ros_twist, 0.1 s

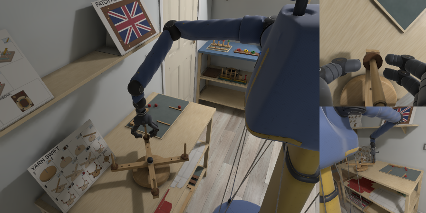R 717 -33 105, -6 -4 -100, -91 -41 7, 43, tips 0 -33 158, 15 32 160, -15 32 160. Base. Camera 282 994 1112, 25 -78 -58, -96 -28 -4

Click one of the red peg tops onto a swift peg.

twist: {linear: {x: -0.004, y: -0.001, z: 0.193}, angular: {x: 0.00, y: 0.00, z: 0.00}}
gripper: {position: 0.043}
thumb: {thumb_x: 0.000, thumb_y: 0.000, thumb_z: 0.000}
index: {index_x: 0.000, index_y: 0.000, index_z: 0.000}
middle: {middle_x: 0.000, middle_y: 0.000, middle_z: 0.000}
cmd_vel: {linear: {x: 0.000, y: 0.000}, angular: {z: 0.00}}
